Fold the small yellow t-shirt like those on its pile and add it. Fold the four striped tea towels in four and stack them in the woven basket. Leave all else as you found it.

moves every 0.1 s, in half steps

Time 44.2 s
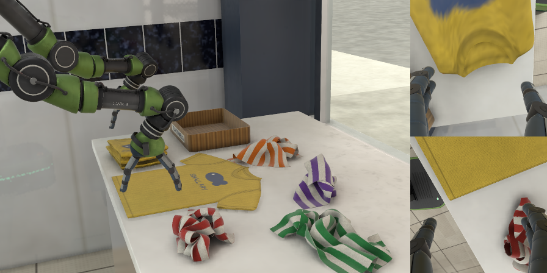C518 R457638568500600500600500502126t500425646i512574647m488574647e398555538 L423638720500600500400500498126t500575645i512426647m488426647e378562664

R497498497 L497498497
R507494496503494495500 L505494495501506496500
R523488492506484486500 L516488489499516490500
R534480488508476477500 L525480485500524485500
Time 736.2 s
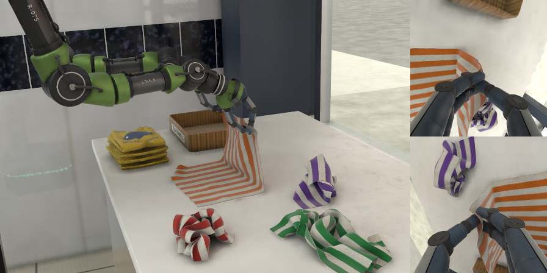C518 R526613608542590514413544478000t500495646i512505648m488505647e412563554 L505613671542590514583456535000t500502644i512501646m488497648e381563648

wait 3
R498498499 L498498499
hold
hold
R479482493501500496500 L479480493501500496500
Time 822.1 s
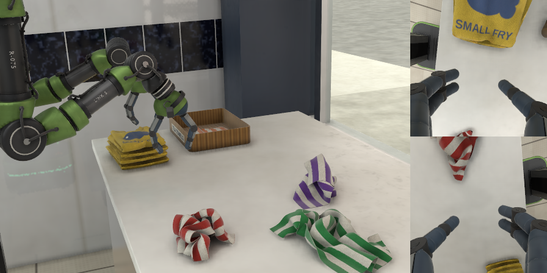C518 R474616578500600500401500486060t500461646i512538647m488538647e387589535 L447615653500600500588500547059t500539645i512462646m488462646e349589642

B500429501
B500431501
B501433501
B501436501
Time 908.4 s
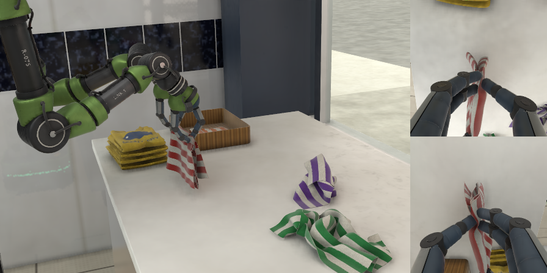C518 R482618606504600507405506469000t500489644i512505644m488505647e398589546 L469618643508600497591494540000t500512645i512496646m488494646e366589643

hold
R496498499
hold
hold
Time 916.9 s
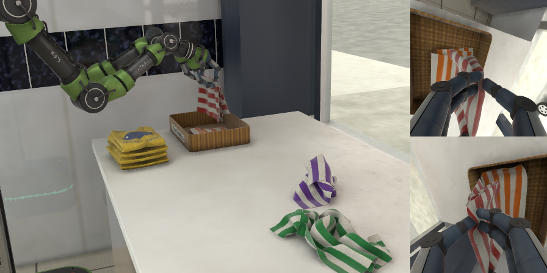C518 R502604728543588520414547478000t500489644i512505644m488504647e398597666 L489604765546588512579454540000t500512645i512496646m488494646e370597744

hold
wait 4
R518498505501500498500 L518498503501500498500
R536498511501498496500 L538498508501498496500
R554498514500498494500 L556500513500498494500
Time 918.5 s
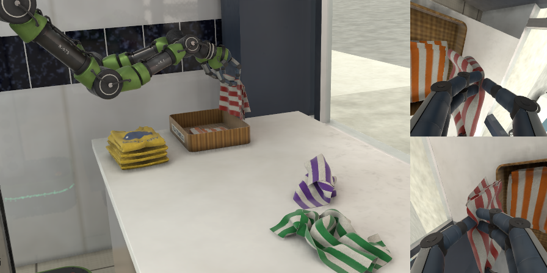C518 R524605734549584523419553476000t500489644i512505644m488504646e411586671 L512605771552584515574447542000t500512645i512496646m488494646e385584746

R557520519 L557522519
R555526520503500495500 L555526520502500493500
R551530519503500495500 L552530521
R539538514 L537536514
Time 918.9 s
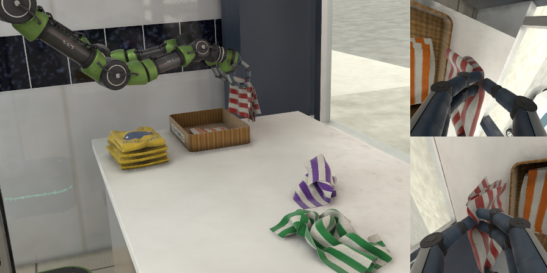C518 R534609737551583524420556476000t500489644i512505644m488504646e418579673 L522609774554583516572445542000t500512645i512496646m488494646e392577747

R524546510 L524544510
R507554504 L507554502
R496556499500500500500 L496556499500500500500
R493542496 L491542496
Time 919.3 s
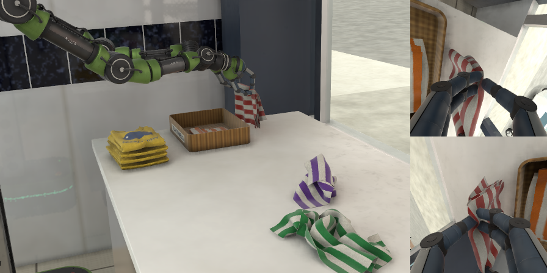C518 R537617738551582524421556476000t500489644i512505644m488504646e420575675 L525617775554582516572444541000t500512645i512496646m488494646e396572748

R493524496 L491524498
hold
hold
hold
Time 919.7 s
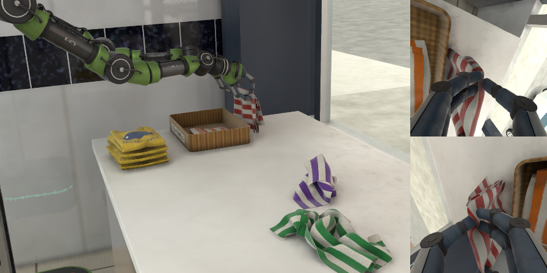C518 R537620738551583524421556476000t500489644i512505644m488504646e420575675 L525621775554583516572445542000t500512645i512496646m488494646e396572748

hold
hold
hold
L493494498
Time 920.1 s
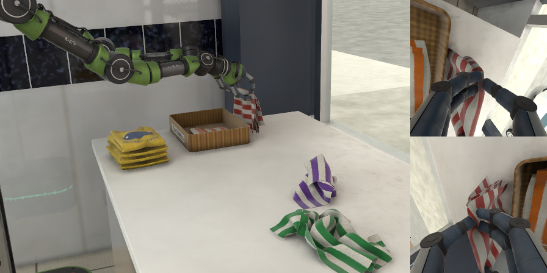C518 R537620738551583524421556476000t500489644i512505644m488504646e420575675 L525621775554583516572445542000t500512645i512496646m488494646e396572748

R495494495 L491492498
hold
L494494500
hold
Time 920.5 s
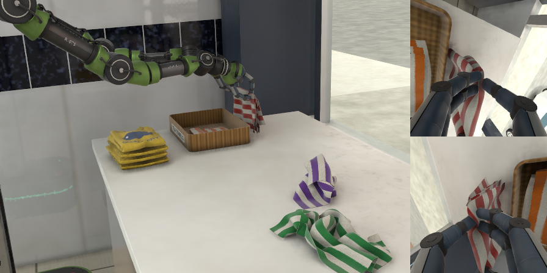C518 R536620738551583524421556476000t500489644i512505644m488504646e420576675 L524620775554583516572445542000t500512645i512496646m488494646e395573748

hold
hold
hold
hold
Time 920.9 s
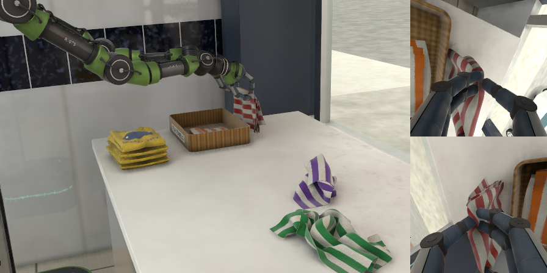C518 R536620738551583524421556476000t500489644i512505644m488504646e420576675 L524620775554583516572445542000t500512645i512496646m488494646e395572748

hold
hold
hold
R486506494499500502500 L484506494499500502500
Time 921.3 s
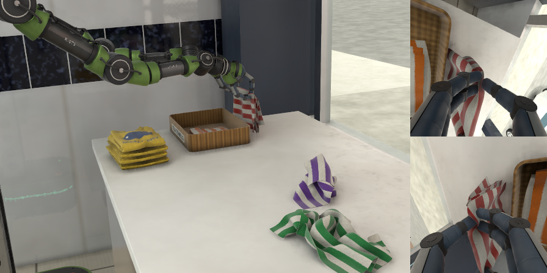C518 R536620738551583524421556476000t500489644i512505644m488504646e420576675 L524620775554583516572445542000t500512645i512496646m488494646e395572748

R476514490497500505500 L473514491497500505500
R465522487 L463522488
R462524484497500505500 L461522486497500505500
R460526484497500505500 L458524485498500507500
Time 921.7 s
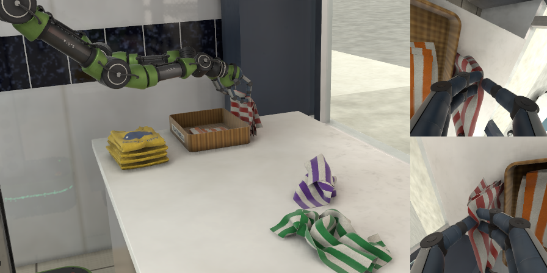C518 R533623736549584523419554476000t500489644i512505644m488504646e417580673 L520623774552584515573447542000t500512645i512496646m488494646e392577748

R460526484498500507500 L460524484
R461526486498500507500 L460526484498500507500
R460526484498500507500 L461526486498500507500
R461524486498500507500 L461524486498500507500
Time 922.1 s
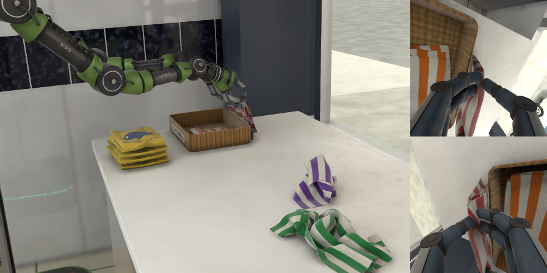C518 R527627734546586522417551475000t500489644i512505644m488504646e413585671 L514627771549586514575450543000t500512645i512496646m488494646e387583746

R460524484496500507500 L458524485496502507500
R460522484496500509500 L458522485496502509500
R460522484496500509500 L458522485496500509500
R458522485496500509500 L458522485496500509500
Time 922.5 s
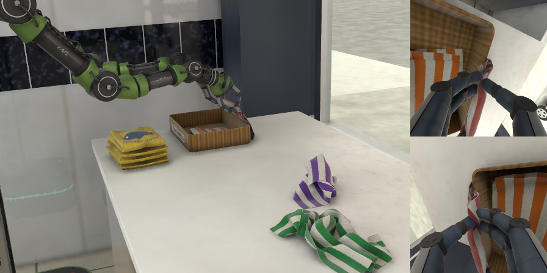C518 R521631732542588521415547474000t500489644i512505644m488504646e409589669 L508631769545588512578454543000t500512645i512496646m488494646e383587746

R458522485496500509500 L458522485496500509500
R458522485496498509500 L458522485496500509500
R458522483496498509500 L460522484496500509500
R460522484496498509500 L458522485496502509500
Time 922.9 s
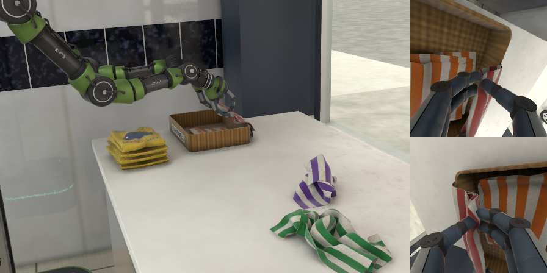C518 R515635730538591519413542473000t500489644i512505644m488504646e405592667 L502635767541591511580459544000t500512645i512496646m488494646e379591745

R460522484495500512500 L460522484497502511500
R460520484495500512500 L458520485495502512500
R458520485494500514500 L458520485494500514500
R458520483494500514500 L458520485494500514500
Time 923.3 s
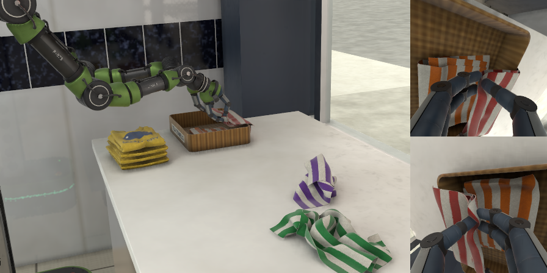C518 R509639727532593517411536472000t500489644i512505644m488504646e402595665 L496639764535593508582465545000t500512645i512496646m488494646e375593744

R458520485494500516500 L458520483494500516500
R460520482494498516500 L460520482494502516500
R460522484494498516500 L460520484494502516500
R463522486494498516500 L463524486492502517500
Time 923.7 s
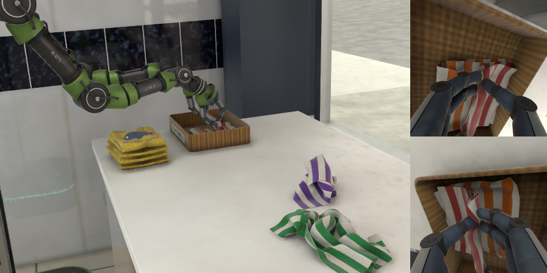C518 R502642725524596514408527470000t500489644i512505644m488504647e400597664 L490642762527596505585473545000t500512645i512496646m488494646e373595744

R463528486493500519500 L463528488493500519500
R465530487493500519500 L465528487493500519500
R467530486493500519500 L468528488493500519500
R476520490496498514500 L476520490496502514500
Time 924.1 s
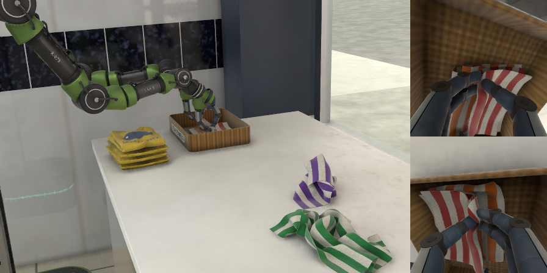C518 R497647723515598511406517469000t500489644i512505644m488504647e399597664 L484647760518598501587483546000t500512645i512496646m488494646e372596744

R486510494
R493502498499500504500
R496500499
hold
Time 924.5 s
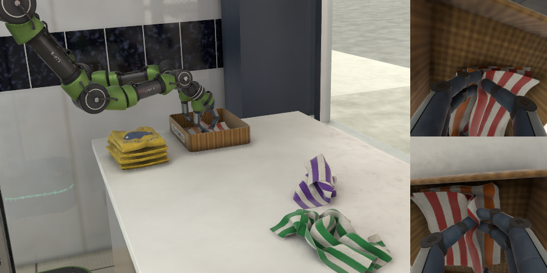C518 R495649722511599510406513469000t500489644i512505644m488504647e400597664 L483649759514599500588487545000t500512645i512496646m488494646e372595744

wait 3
L499500498
R500500500
hold
hold
R498498501
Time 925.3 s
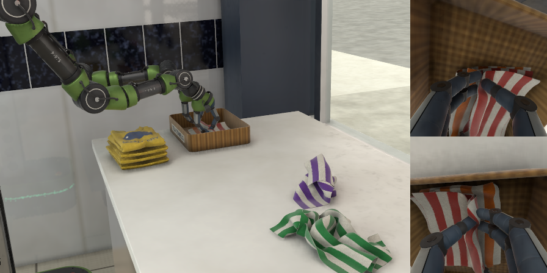C518 R495649722511599510406513469000t500489644i512505644m488504647e400597664 L483649759514599500588487545000t500512645i512496646m488494646e373595744

hold
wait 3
R493504498 L496506499498500501500
R491510496499498502500 L491512498499500502500
R488512495 L491512498
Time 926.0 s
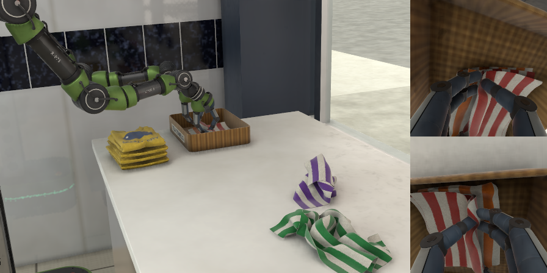C518 R495650722510599510406513468000t500489644i512505644m488504647e400597664 L482650759514599500588488545000t500512645i512496646m488494646e373595744

hold
L496502499
hold
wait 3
Rt500519490i500490495m500483491 L498496499498500501500t500479489i500516491m500516492
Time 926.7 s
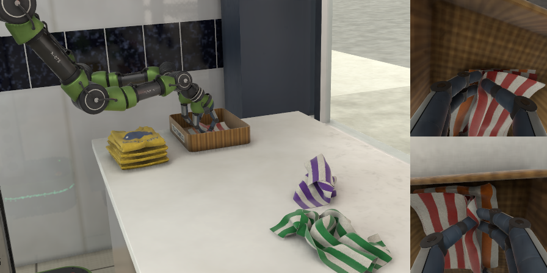C518 R494651722509599509406512468000t500489644i512505644m488504647e399597663 L482651759513599500588488545000t500512645i512496646m488494646e372595744

R498496501499502502500t500507496i500501499m500496496 L496494499499500502500t500491495i500503497m500504497
R498494499t500491501i500516502m500515500 L496494499497500503500t500508500i500485500m500486500
R498494499497502505500t500482502i500522503m500518500 L496494499499500504500t500517501i500478500m500480500
R498494499t500480502i500522502m500523500 L496494499499500504500t500519502i500476501m500477501
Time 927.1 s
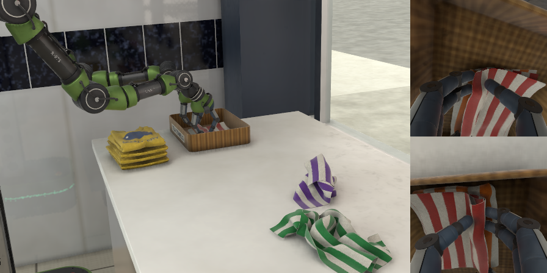C518 R494650722508599508406510469023t500479645i512520646m488517646e400597664 L481650759512599498589490546023t500521645i512482646m488481646e373595744

R498494499499500504500t500487501i500513501m500516500 L495494497499500504500t500513501i500485501m500486501
R496494499499500504500t500495500i500505500m500509500 L495494497497500505500t500505500i500494500
R496494499m500503500 Lm500499500
R496494499499500504500t500501500 L498494499497500505500t500499500
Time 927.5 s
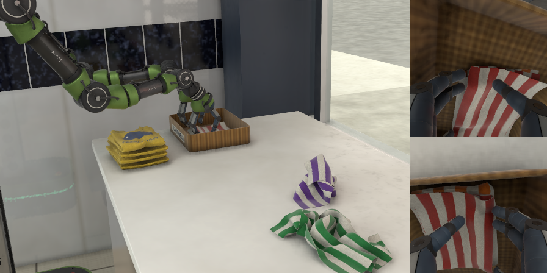C518 R493650722506600508405508469041t500470645i512529647m488528646e401596664 L481650758509600497589493546041t500530645i512472646m488472647e374595744

R498494499 L498494499
R497494497497500505500 L496492499499500504500
R497494497 L496494499499500504500
R495494497497500505500 L496494499
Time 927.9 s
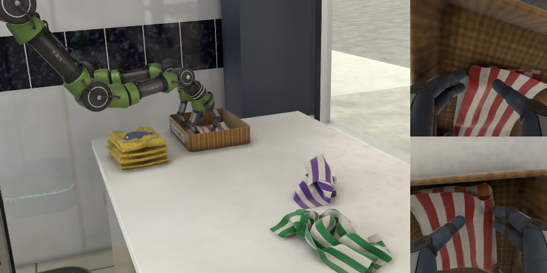C518 R493649721503600507405505469040t500471645i512529647m488528646e402595665 L481649758507600497589495546040t500529645i512472646m488472647e375594744

R495492497 L496492499499500502500
R493482498 L493482498
R491470496499500498500 L491470496499500498500
R486456496 L484458494
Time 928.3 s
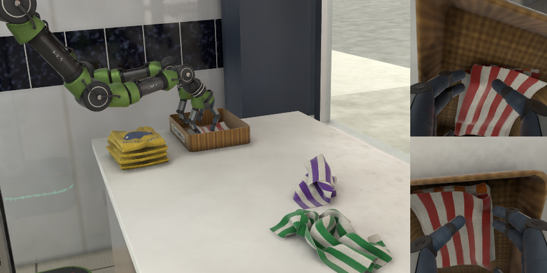C518 R493646721503600506405504469040t500471645i512529647m488528646e402595665 L480646758506600496589496546040t500529645i512472646m488472647e374594744

R479448493 L481446493
R477436492 L477436492
R474426491 L476426490
R474418491 L474418491
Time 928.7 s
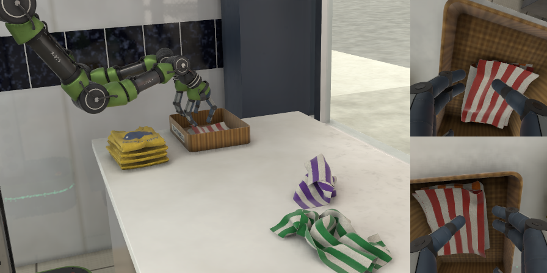C518 R489637720504600506405505469040t500471645i512529647m488528646e399597664 L477637757507600496589495546040t500529645i512472646m488472647e372596744

R473416491 L474414491
R479434493 L479434493
R486460496 L486460496
hold
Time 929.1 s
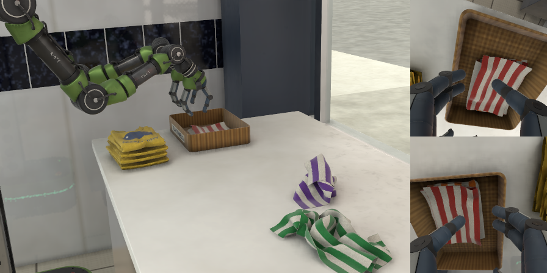C518 R486627719503600506405505469040t500471645i512529647m488528646e399597664 L474627756507600496589495546040t500529645i512472646m488472647e371596743

hold
hold
hold
R482494466502504499500t500495500i500504500m500504500 L490500480501502504500
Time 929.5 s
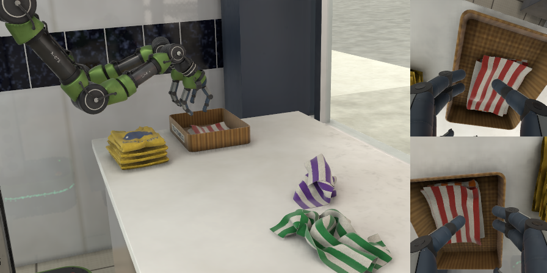C518 R486627719503600506405505469040t500471645i512529647m488528646e399597664 L474627756507600496589496546040t500529645i512472646m488472647e371596743

R469490434501508498500t500490500i500510500m500510500 L483500461500504506500
R456488404501510498500i500509500 L476502444500504508500
R453486393499512496500 L472502439501504510500
R452486389499514496500 L472504437501504510500
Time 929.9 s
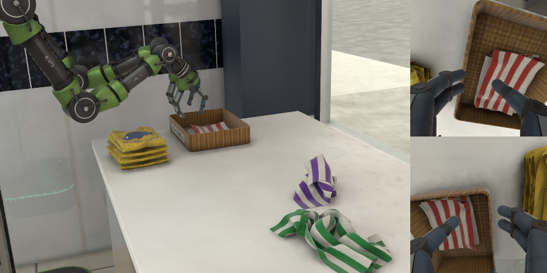C518 R480625705505600507404507474058t500462645i512537647m488537646e392602657 L471627748502600497590499544040t500529645i512472646m488472647e371597741

R452486389499514496500 L472504437499506511500
R451486391499514498500 L474504439499506511500
R451486391498514499500 L474504439499506511500
R451484391498514499500 L474504439501504510500
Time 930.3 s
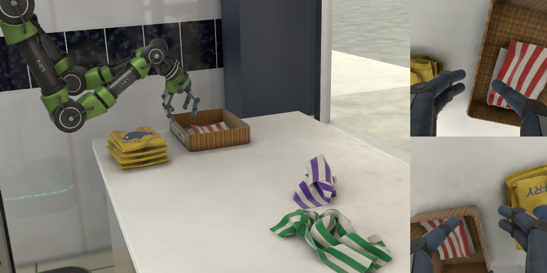C518 R473623688508600506402509481059t500461645i512538647m488538646e383607649 L467628739497600496591505541040t500529645i512472646m488472647e370597737

R451484391498514499500 L472504439501504510500
R451484391499514496500 L472504437501504510500
R452486395499512496500 L473502441498504509500
R464490423499510498500 L480502458500504506500
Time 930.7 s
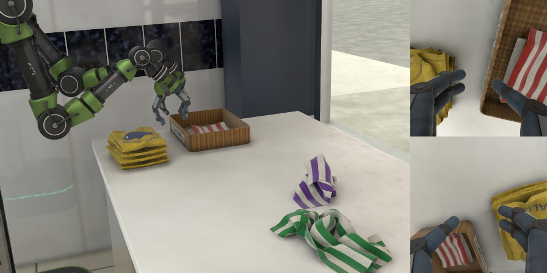C518 R466621671510599505401510488059t500461645i512538647m488538646e374610642 L463629729492600497592509539040t500529645i512472646m488472647e369597734

L487500477499502504500
R491496484498502501500
hold
hold
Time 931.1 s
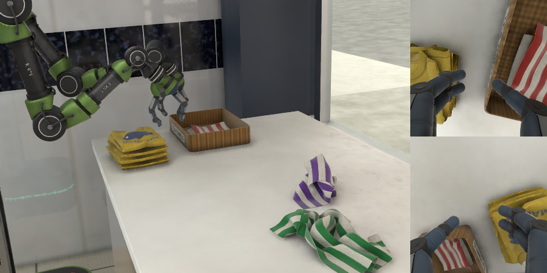C518 R465621668510599505401510490059t500461645i512538647m488538646e371611640 L462629727490599497592511539040t500529645i512472646m488472647e369597733

hold
hold
B500497500
B500492500
B500486500
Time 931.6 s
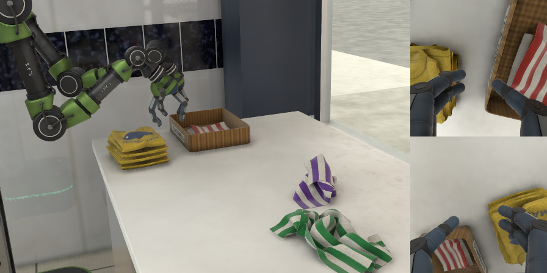C518 R465620667510599504401510490059t500461645i512538647m488538646e371611639 L462629726490599496592511538040t500529645i512472646m488472647e370597731

B500481500
B500475500
R499500496 B500469500
B500464500
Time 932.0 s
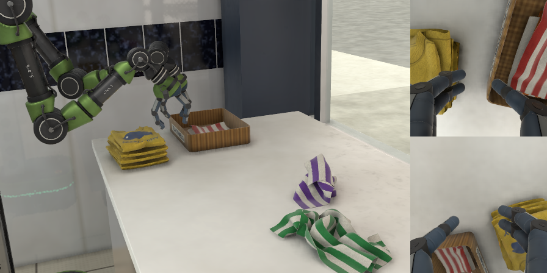C518 R468621658510599504401510490059t500461645i512538647m488538646e375611630 L466629717490599496592511538040t500529645i512472646m488472647e373597722

B500460500
B500455501
B500451501
B500446500
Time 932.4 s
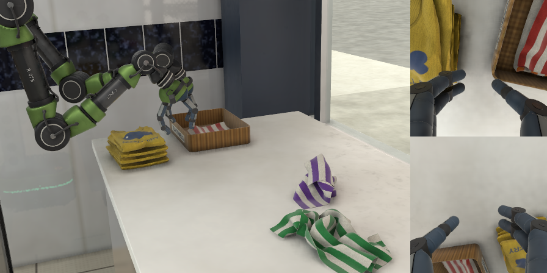C518 R475621641510599504401510489059t500461645i512538647m488538646e381611612 L472629700490599496592511539040t500529645i512472646m488472647e379597705

B501443500
B501439500
B500436500
B500434500
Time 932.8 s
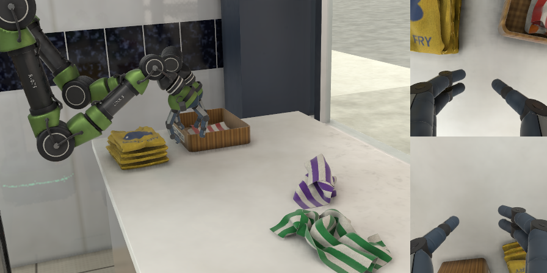C518 R484621617510599504401510490059t500461645i512538647m488538646e390611589 L481629676490599496592511539040t500529645i512472646m488472647e388597681

B500432501
B500430501
B500428500
B500428500
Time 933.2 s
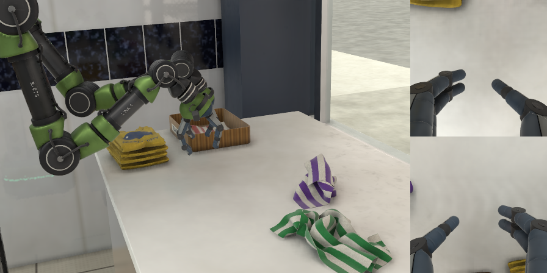C518 R493621590510599504401510489059t500461645i512538647m488538646e400611562 L491629649490599496592511539040t500529645i512472646m488472647e398597654

B500428500
B501428501
B501428500
B500430500
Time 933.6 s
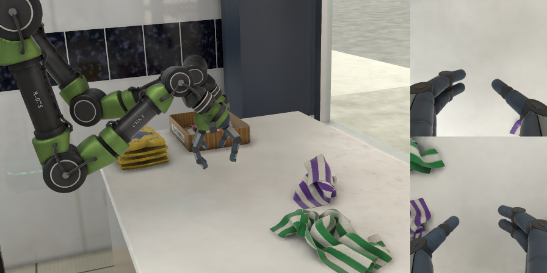C518 R504621561510599504401510489059t500461645i512538647m488538646e411611533 L501629621490599497592511539040t500529645i512472646m488472647e409597626

B500431500
B500433501
B500435501
B500439500
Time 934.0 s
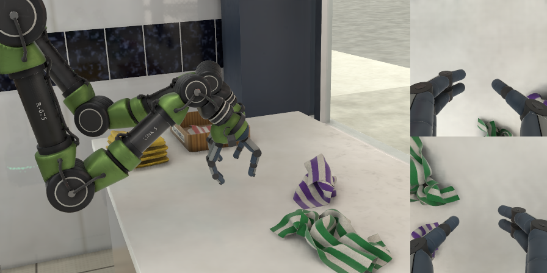C518 R514621535510599504401510489059t500461645i512538647m488538646e420611507 L511629594490599497591511539040t500529645i512472646m488472647e418597600

B500442500
B500445500
B500449500
B501454500
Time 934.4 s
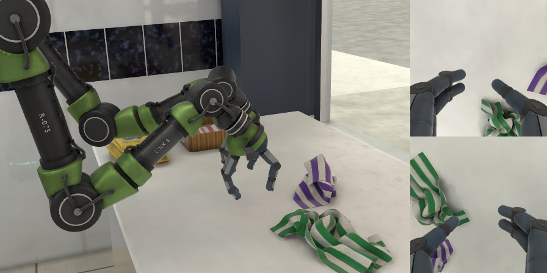C518 R522621513510599504401510489059t500461645i512538647m488538646e429611485 L519629572490599497591511539040t500529645i512472646m488472647e426597578

B501458500
B500463501
B500468501
B500474500
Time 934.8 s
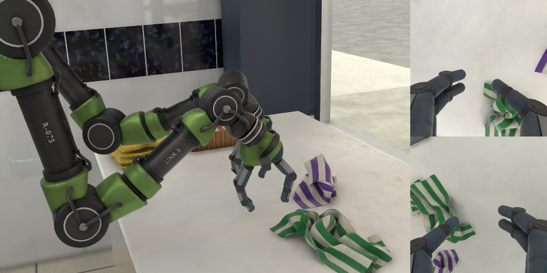C518 R528621498509599505401510489059t500461645i512538647m488538646e434611470 L525629558490599497591511539040t500529645i512472646m488472647e432597563

B500479500
B500485500
B500490500
hold
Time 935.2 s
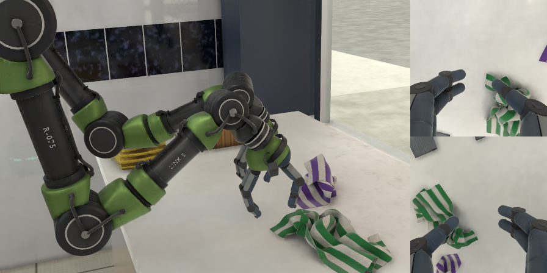C518 R530621492510599504401510489059t500461645i512538647m488538646e437611464 L527629551490599497591511539040t500529645i512472646m488472647e434597557

hold
hold
hold
hold
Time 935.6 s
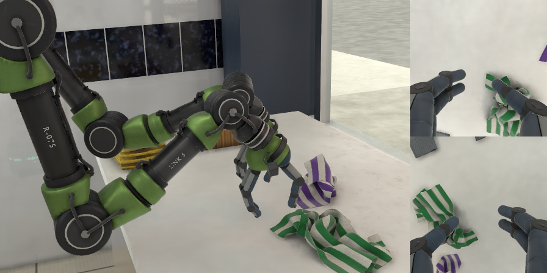C518 R530621492510599504401510489059t500461645i512538647m488538646e437611464 L527629552490599496591511539040t500529645i512472646m488472647e434597556

hold
R491498498501504498500 L507520488499500502500
R482498497503510497500 L515542479497502505500
R476498496503514495500 L520560469
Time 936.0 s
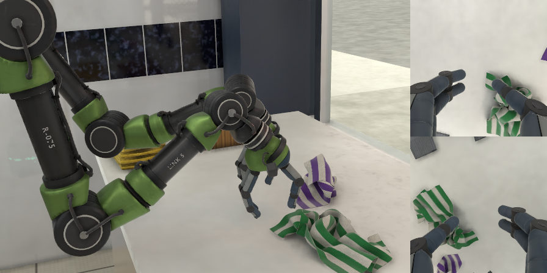C518 R529621492510599505401511491059t500461645i512538647m488538646e436611463 L528632550489599496591512539040t500529645i512472646m488472647e435597556

R474498495505516495500 L524566466496502507500
R473498493505516495500 L523568464496502507500
R473498493505516495500 L525568464496502507500
R473498493505516495500 L523570464495502505500
